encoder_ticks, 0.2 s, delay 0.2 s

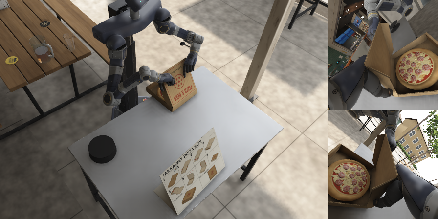R joints 51 50 -59 120 74 -81 -25, 415 -78 1029, 25 18 -95, 29 92 25, 55, tips 15 -2 124, 15 92 126, 6 44 74, -10 40 66, -21 39 60. L joints 60 56 -65 115 87 -75 -37, 424 110 1022, 24 -19 -95, -20 95 -24, 52, tips 14 -1 124, 15 -92 125, 6 -43 75, -10 -40 66, -21 -39 60. Torso joints 576. Base. Camera 1209 -1069 2389, -39 48 -79, 74 67 4
2632,2612,1377,3418,2886,1130,1764,55,15,-2,124,15,92,126,6,44,74,-10,40,66,-21,39,60,2733,2691,1304,3356,3036,1190,1629,52,14,-1,124,15,-92,125,6,-43,75,-10,-40,66,-21,-39,60,576,0,0,2048

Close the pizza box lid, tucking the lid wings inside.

2598,2624,1371,3372,2918,1131,1704,43,16,3,125,15,92,126,6,44,74,-10,40,66,-21,40,60,2667,2717,1313,3294,3084,1169,1563,41,16,-4,125,16,-92,125,6,-43,75,-10,-41,65,-21,-39,59,576,0,0,2048
